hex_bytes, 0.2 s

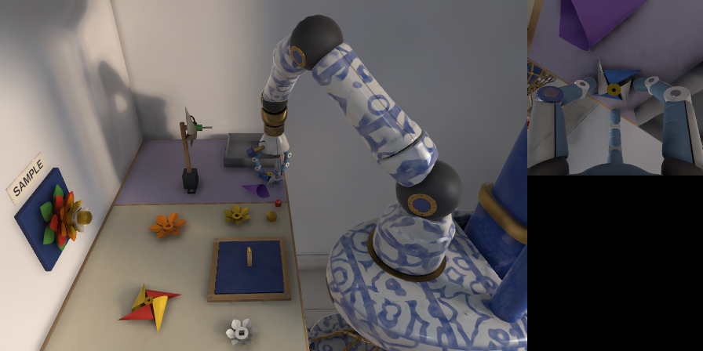R 35 646 886, 2 100 -1, -21 1 98, 61, tips 0 -39 146, 33 19 145, -33 19 146. Base. Camera 660, 0 59 80, 100 0 0

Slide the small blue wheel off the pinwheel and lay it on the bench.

80080080080080080081F80080080081080A80A800800800800800800
